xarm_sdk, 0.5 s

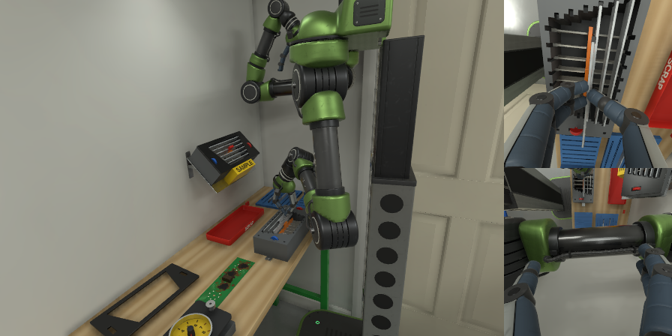R 253 -228 1514, 0 0 -100, 100 0 0, 126, tips 0 -75 146, 12 74 147, -12 74 147. L 249 23 963, -1 -1 -100, 99 -12 -1, 0, tips 0 7 144, 12 -7 146, -12 -7 146. Base. Camera -54 969 1471, 40 -86 -31, -92 -40 -7
right.set_servo_cartesian([252.6, -228.2, 1513.7, -179.9, 0.0, 90.0])
right.set_gripper_position(850)
right.move_thumb(0.0, -74.9, 145.6)
right.move_index(11.5, 73.6, 146.7)
right.move_middle(-11.5, 73.6, 146.7)
left.set_servo_cartesian([249.3, 23.3, 962.8, -179.5, 0.8, 83.4])
left.set_gripper_position(0)
left.move_thumb(0.0, 7.5, 144.3)
left.move_index(11.5, -7.2, 146.0)
left.move_middle(-11.5, -7.0, 146.4)
base.move(0.0, 0.0, 0.0)

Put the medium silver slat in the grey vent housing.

right.set_servo_cartesian([252.7, -228.5, 1513.6, -179.8, -0.1, 90.0])
left.set_servo_cartesian([239.5, 58.0, 953.4, -179.4, 0.5, 83.4])
left.set_gripper_position(1)
left.move_thumb(0.0, -5.7, 137.7)
left.move_index(11.5, 3.3, 141.4)
left.move_middle(-11.5, 5.9, 140.6)
